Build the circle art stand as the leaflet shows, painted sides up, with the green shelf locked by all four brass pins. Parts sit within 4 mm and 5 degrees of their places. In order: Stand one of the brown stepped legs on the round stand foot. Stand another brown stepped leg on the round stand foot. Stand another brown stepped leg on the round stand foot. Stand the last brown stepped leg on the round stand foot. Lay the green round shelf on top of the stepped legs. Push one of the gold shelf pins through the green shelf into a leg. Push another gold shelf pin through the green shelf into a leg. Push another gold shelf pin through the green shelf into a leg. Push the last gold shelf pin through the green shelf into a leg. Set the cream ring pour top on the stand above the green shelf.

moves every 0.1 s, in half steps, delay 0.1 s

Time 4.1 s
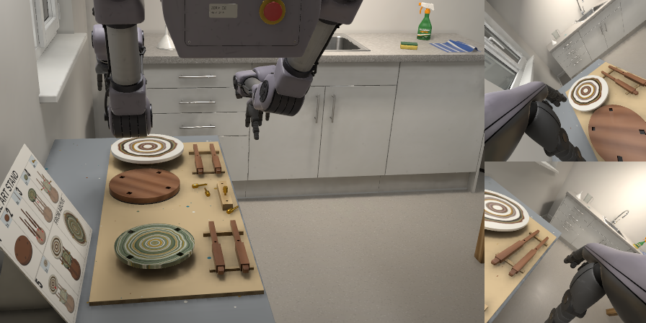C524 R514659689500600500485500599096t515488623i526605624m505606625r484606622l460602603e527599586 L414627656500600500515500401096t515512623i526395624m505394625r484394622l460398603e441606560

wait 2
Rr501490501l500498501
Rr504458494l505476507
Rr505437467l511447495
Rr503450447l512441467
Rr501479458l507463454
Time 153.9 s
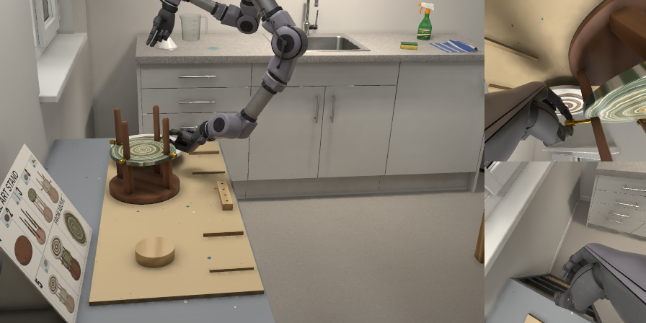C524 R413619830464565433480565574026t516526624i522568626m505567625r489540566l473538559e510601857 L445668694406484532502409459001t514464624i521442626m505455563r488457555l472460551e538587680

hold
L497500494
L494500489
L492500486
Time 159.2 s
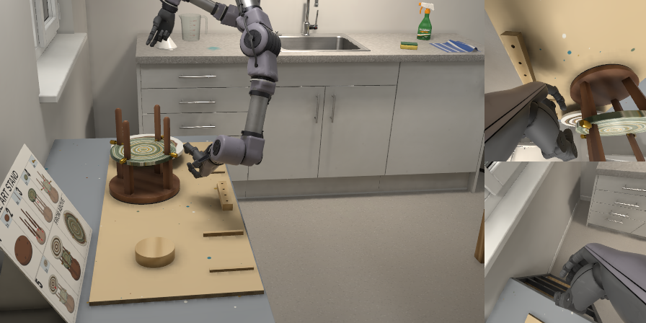C524 R413619829464565433480565574026t516526624i522568626m505567625r489540566l473538559e510601857 L463668652430493571477408467019t516476608i523428610m505456574r489460566l473462560e516584654

Li500505500
Li500504500
Lt500499500i500503500
L499500501t500497500
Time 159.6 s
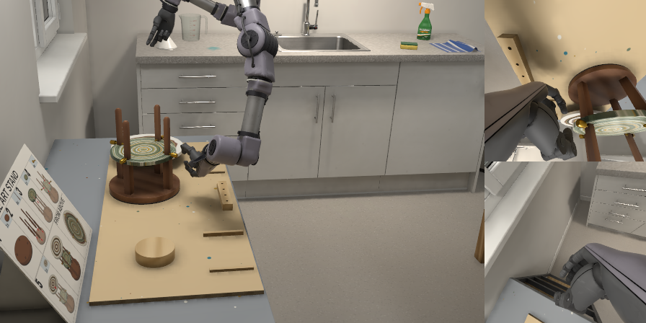C524 R413619830464565433480565574026t516526624i522568626m505567625r489540566l473538559e510601857 L462668652430493571476408468014t516475608i523435610m505456574r489460566l473462560e514584654

L493500504t500499499i500502499l500500499
L476500510499500499500t500501500i500501500
L460500517t500499500i500499500
L457500517t500498500i500502500
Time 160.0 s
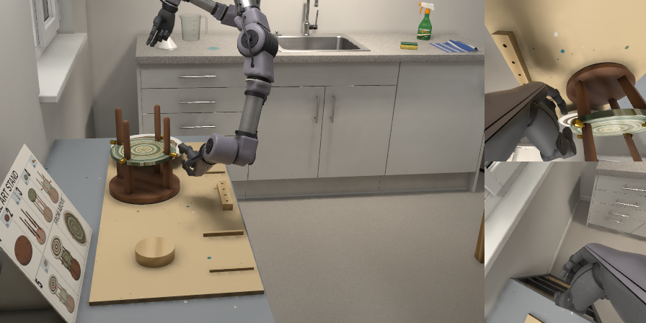C524 R413619830464565433480565574026t516526624i522568626m505567625r489540566l473538559e510601857 L458668653430494571476408468013t516474608i522436609m505456574r489460566l473462559e513583653

L466500514t500498500i500499500l500500501
L482500507
hold
hold
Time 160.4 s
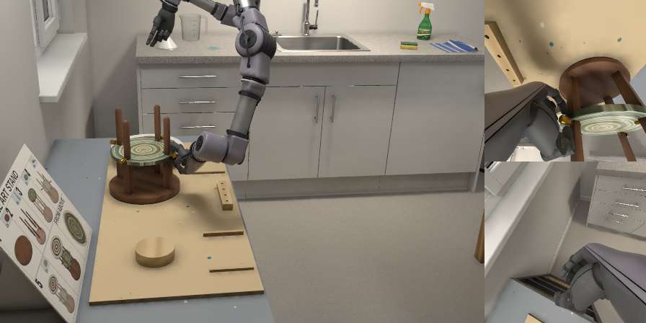C524 R413619830464565433480565574026t516526624i522568626m505567625r489540566l473538559e510601857 L453668655430494571476408468011t516472608i522436609m505456574r489460566l473462560e512584653

Lt500498500i500502500
Lt500496500i500504500
Li500502500
Lt499497500i500499500
Lt499497500
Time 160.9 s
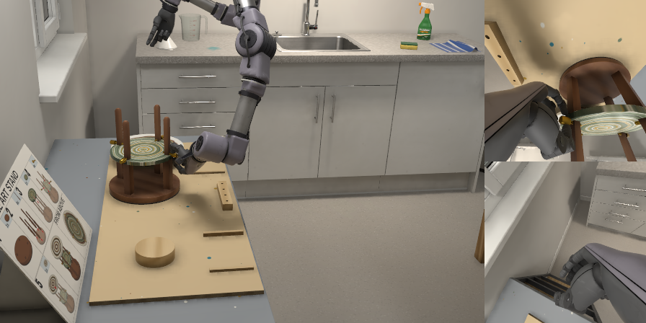C524 R413619830464565433480565574026t516526624i522568626m505567625r489540566l473538559e510601857 L453668655430494571476408468008t516469608i522436610m505456574r489460566l473462560e512584653

hold
Lt500502500i500501500
Lt501500499i500503499r500500499l500500499
Lt501497498i499506498m500500497r500500497l500500497
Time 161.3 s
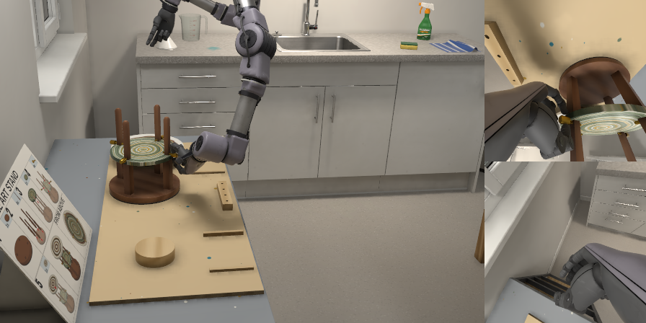C524 R413619830464565433480565574026t516526624i522568626m505567625r489540566l473538559e510601857 L453668655430494571476408468007t515468608i522436610m505456574r489460566l473462560e512584653

Lt501497498i500504498
Lt501497499i500503499m500500497r500500497l500500497
Lt501496499i500502499m500500497r500500497l500500498
Lm500500497l500500498
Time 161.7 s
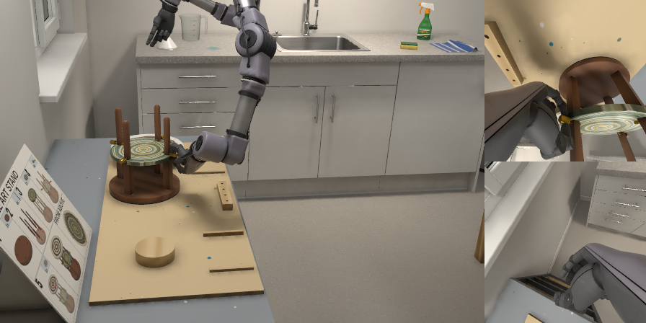C524 R413619830464565433480565574026t516526624i522568626m505567625r489540566l473538559e510601857 L453668655430494571476408468004t516467607i522440608m505456570r489460562l473462556e512584653

Lt500497499i500502500m500500497r500500497l500500498
Lt500496499m500500497l500500498
Li500502499m500500497r500499497l500499498
Lt501495498i500502499m500500497l500499498
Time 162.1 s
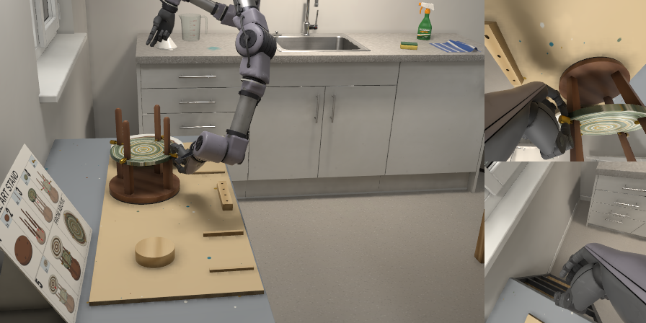C524 R413619830464565433480565574026t516526624i522568626m505567625r489540566l473538559e510601857 L453668655430494571476408468002t515466608i522441608m505456566r489460559l473462554e512584653

Li500503499r500499498
Lt502494497m500499498r500499499l500499498
Lt501496498i500502499l500499499
Lt500499500i500500499m500500501l500500501
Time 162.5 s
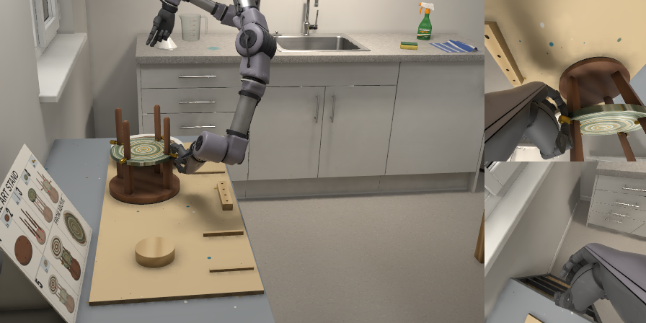C524 R413619830464565433480565574026t516526624i522568626m505567625r489540566l473538559e510601857 L453668655430494571476408468002t515466608i522442608m505455563r488458557l472461551e512584653

Lt500501500i500499500r500501501
Lt500501500i500499500
Lt500501500i500499500
Lt500501500i500498500
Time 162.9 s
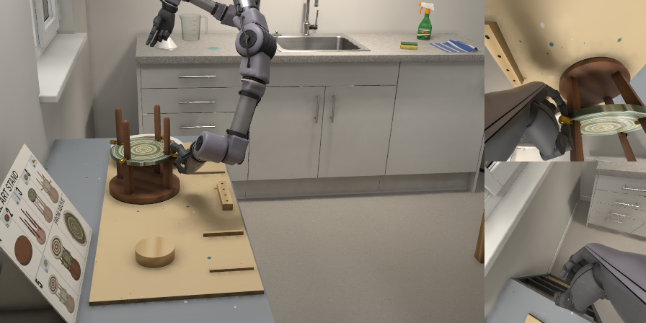C524 R413619830464565433480565574026t516526624i522568626m505567625r489540566l473538559e510601857 L453668655430494571476408468004t515467608i522441608m505456565r488459558l473461553e512584653

Lt500503500i500497500
Lt500503500
Lm500500501r500500501
Li500499501m500501505r500500504l500501503
